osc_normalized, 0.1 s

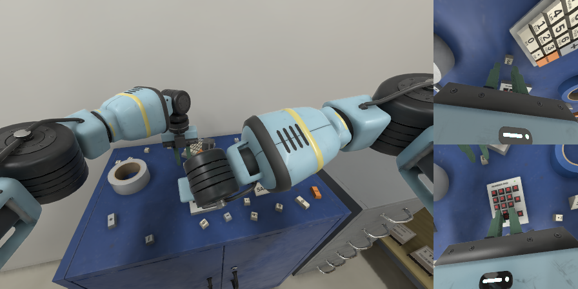R 466 0 65, 52 8 -85, 15 -99 0, 15. L 618 64 38, -17 -1 -99, 11 -99 -1, 25. Base. Camera 195 -8 434, 78 -8 -62, -11 -99 0

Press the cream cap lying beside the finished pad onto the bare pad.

[-0.012, 0.017, -0.026, -0.005, 0.002, -0.008, 0.77, 0.000, 0.000, 0.000, 0.000, 0.000, 0.000, 0.55, 0.000, 0.000, 0.000]
